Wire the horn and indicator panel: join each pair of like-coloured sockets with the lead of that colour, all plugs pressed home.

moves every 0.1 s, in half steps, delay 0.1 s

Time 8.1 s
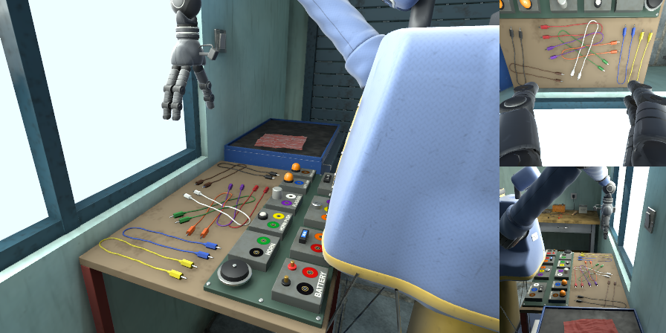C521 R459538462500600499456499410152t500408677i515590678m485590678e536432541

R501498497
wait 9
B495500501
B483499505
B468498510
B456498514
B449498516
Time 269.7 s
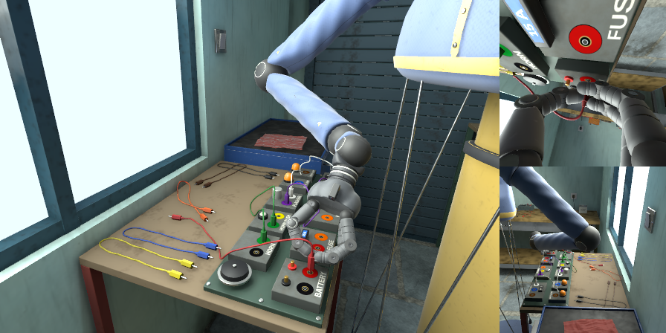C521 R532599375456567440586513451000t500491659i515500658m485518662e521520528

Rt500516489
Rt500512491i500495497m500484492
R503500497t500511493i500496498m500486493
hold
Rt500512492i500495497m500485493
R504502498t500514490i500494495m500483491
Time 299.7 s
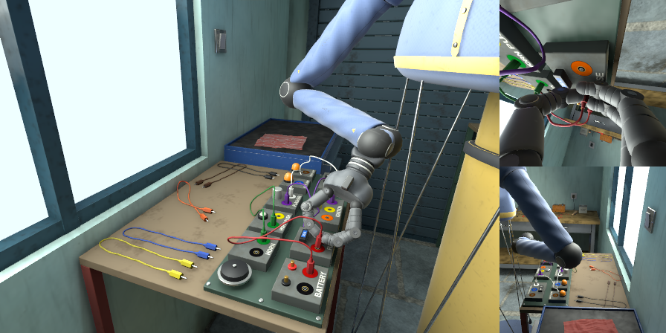C521 R541601395447574458577522441000t500491660i515499658m485518662e544535534

R504508498504500494500
R504508498504500494500
R504508498505500496500
R504506498
hold
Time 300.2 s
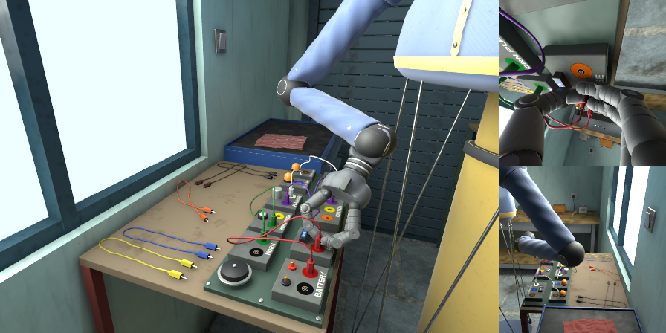C521 R541602395450577461578521441000t500490660i515499658m485518662e542533534

R505506497502498499500
hold
hold
hold
Re515504509
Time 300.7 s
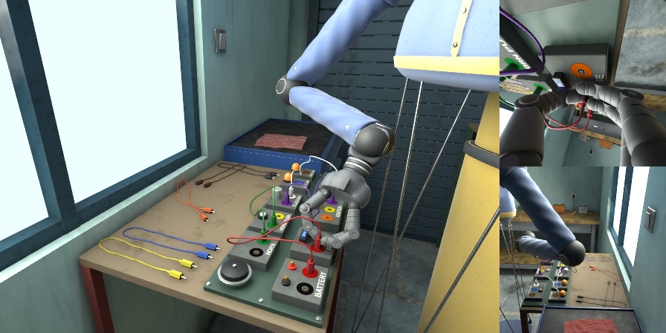C521 R541602395451577460579520442000t500490660i515499658m485518662e541532535

Re537512518
Re548516524
Re552516522
Re554516521
R505504496e553514519
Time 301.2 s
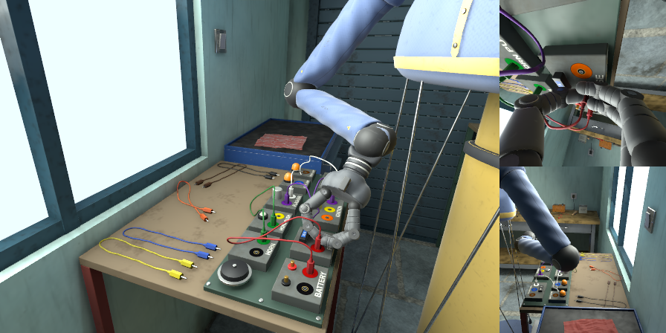C521 R541602395451578461579520442000t500490660i515499658m485518662e550536539

Re555514519
Re554514517
Re553514515
Re554514512
Re556514512
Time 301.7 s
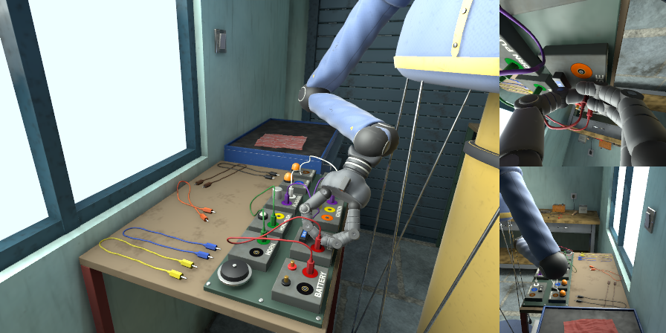C521 R541602395451578461579520442000t500490660i515499658m485518662e565541543

Re555512510
Re554512508
Re556512507
Re557512504
Re556510503
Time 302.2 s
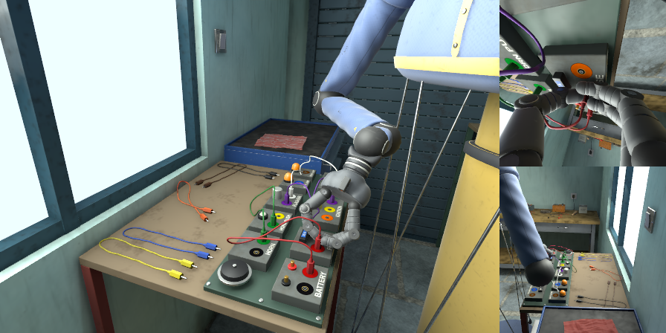C521 R541602396451578461579520442000t500490660i515499658m485518662e580545544

Re558510502
Re557510500
R504504494e558510497
Re559510495
Re559510495
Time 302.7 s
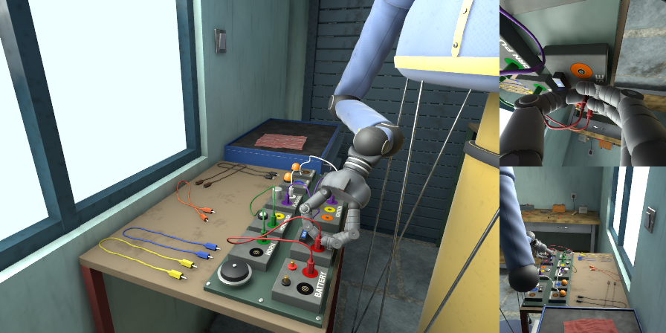C521 R541602396451578461579520442000t500490660i515499658m485518662e599549543

Re558510493
R504502494e559508490
Re561508489
Re560508487
Re561508485
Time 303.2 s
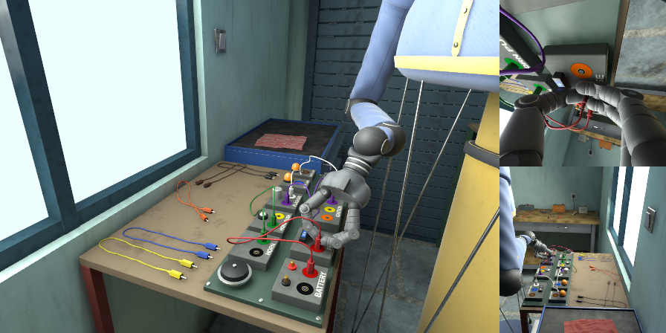C521 R541603396451578461579520442000t500490660i515499658m485518662e615552540

Re562506482
Re561506480
Re562506478
Re563504475
Re563502473
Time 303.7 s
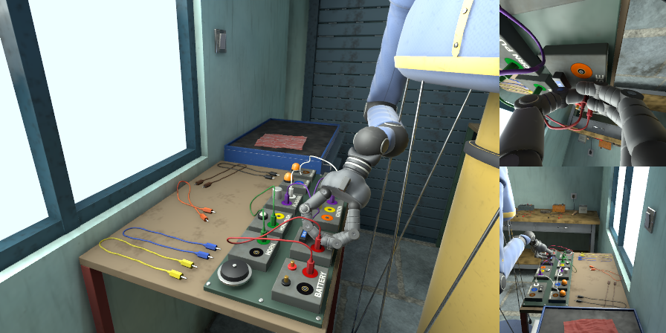C521 R541603396451578461579520442000t500490660i515499658m485518662e628553536

R503502492e562502471
Re561502470
R503502492499500503500e562502467
Re563502464
Re563500460
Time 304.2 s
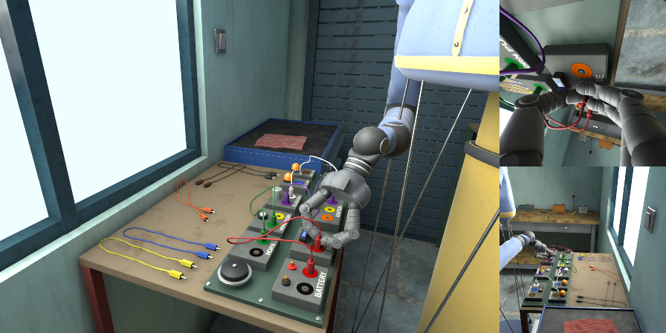C521 R541603396451578461579520442000t500490660i515499658m485518662e645554527

R503500492e561498456
Re560498454
Re559496451
Re558494449
R500500491e555494448
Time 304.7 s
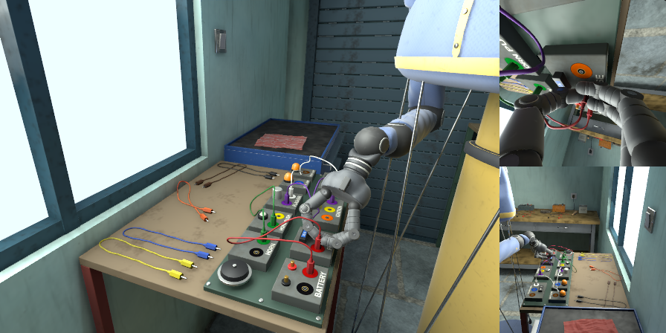C521 R541603396451578461579520442000t500490660i515499658m485517662e664554513

R501500493t500515489i500492494m500484492e546494452
R501496493t500504498i500498499m500496499e529496471
R501494493t500499500i500501500m500501500e511496490
R502492495t500498500i500502500m500503500e502498499
R500492496502500499500t500497499i500503499m500505500e497500499
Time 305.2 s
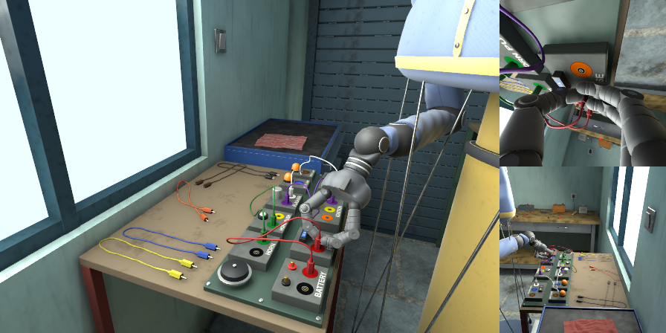C521 R541602396451578461579520442000t500489661i515500659m485518662e671553506

R500494496502500495500t500493499i500511500m500507499
R500492496506500489500t500490500i500516501m500506499
R499488494510502478500t500493499i500515502m500502499
R498482490512502468500i500510501m500497499
R496480486512500464500i500505501m500495499
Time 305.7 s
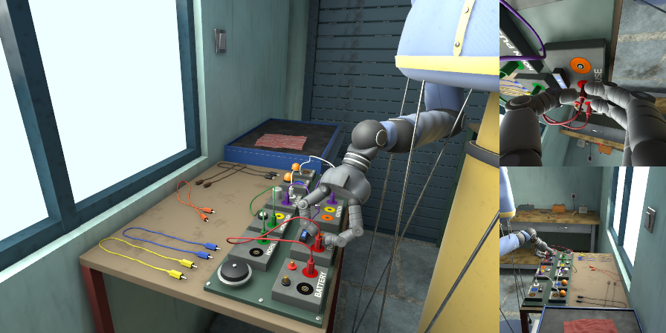C521 R542601395458583464580515442017t500480660i515514659m485524661e667556501

R496480486513500461500
R498482490513502465500
R497486493512500473500i500501500
R498492496506500484500
hold
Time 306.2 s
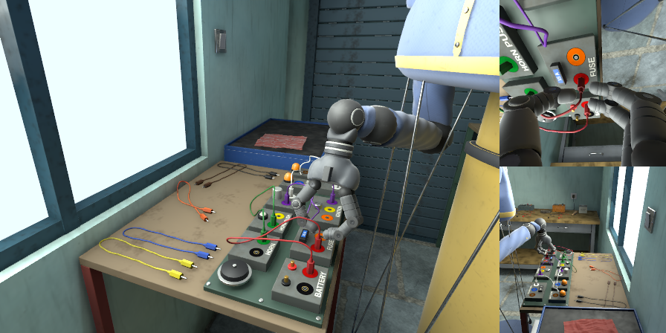C521 R541596393485595473581497442018t500479659i515519660m485520660e650565487

hold
hold
hold
hold
R501498497
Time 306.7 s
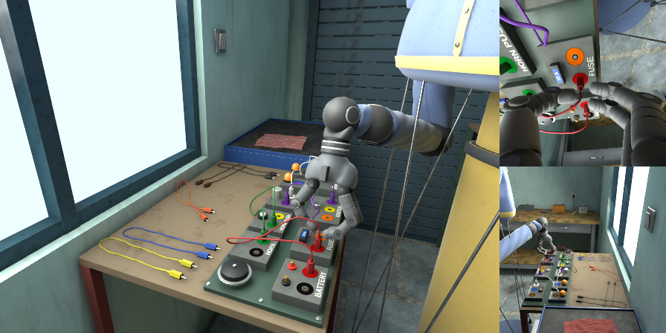C521 R542596393488596474581495442018t500479659i515519660m485520660e649565485

R501500497
R499500498
hold
hold
R505500497
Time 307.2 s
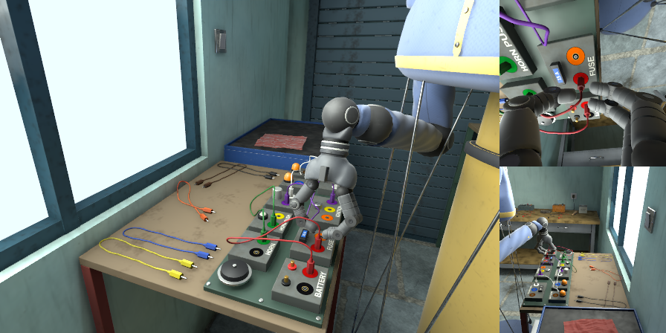C521 R541596393488596474581495442018t500479659i515519660m485520660e649566485

R510502498
R509504496
R505506497
R504508498
R503508497
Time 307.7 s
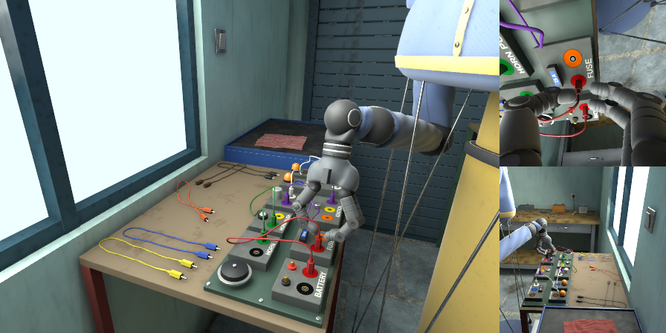C521 R543598393488596474581495442018t500479659i515519660m485520660e650565485

R501508497
R499508498
R499508498
R499510498
R501512497t500498503
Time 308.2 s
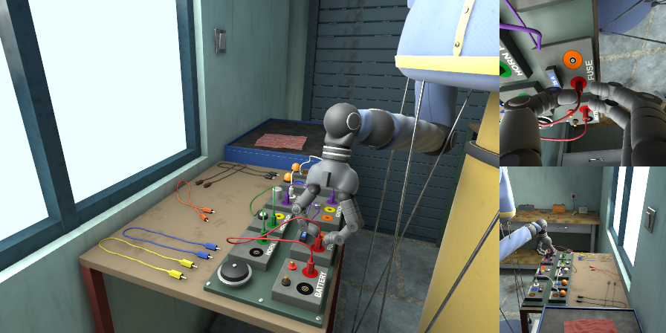C521 R542600393487596474581495442016t500481656i515519660m485520660e651565484

R501512497
R501512497499500498500t500497505
R503510497t500496506
Rt500495507
Rt500494507
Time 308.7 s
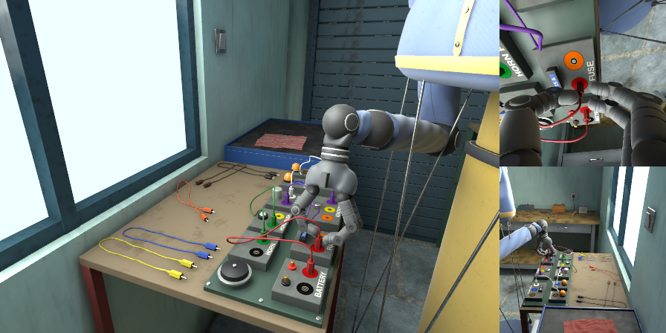C521 R542600393488596474581494442015t500482655i515519660m485520660e653565483

R503510497t500494508
R501504497t500493508
R500498500t500492508
Rt500492508
R499502498t500496503
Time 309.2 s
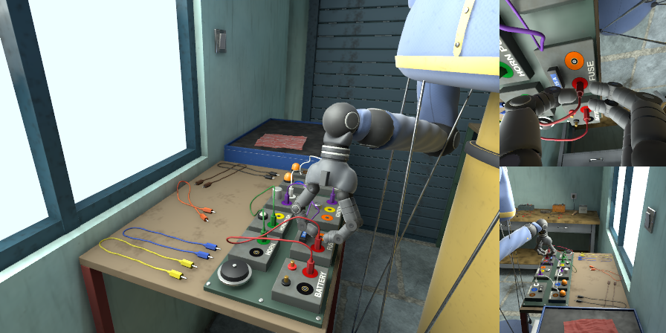C521 R542600393488596474581494442022t500475663i515519660m485520660e653565482

Rt500503497
Rt500504495
R501496497
R497488499t500502498
R496476502501500502500
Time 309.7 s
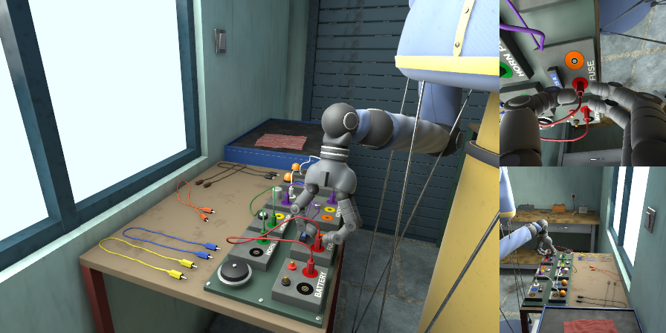C521 R542598393488596473581494442019t500479659i515519660m485520660e653565481

R495468503
R498460505
R523454516502500499500
R542452529505500497500
R527448525501500497500e493498532
